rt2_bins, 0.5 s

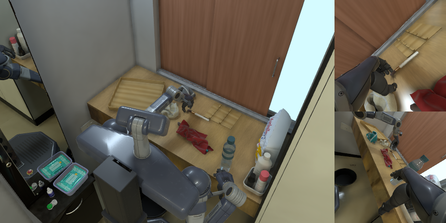R 293 -231 932, 15 15 -98, 71 67 21, 96, tips 15 -12 123, 21 105 125, 4 106 125, -13 107 122, -28 104 102. L 691 219 877, 1 0 -100, -99 13 -1, 35, tips 15 -22 124, 21 -72 125, 4 -72 125, -12 -73 122, -27 -75 109. Base. Camera -453 -498 2235, 55 43 -72, 60 -80 -1

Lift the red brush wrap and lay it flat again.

0 128 128 128 128 128 128 0 128 128 128 128 128 128 128 128 128 128 128 128 128 128 128 86 146 149 129 128 113 162 128 128 128 128 128 128 128 128 128 128 128 128 128 128 128 128 128 128
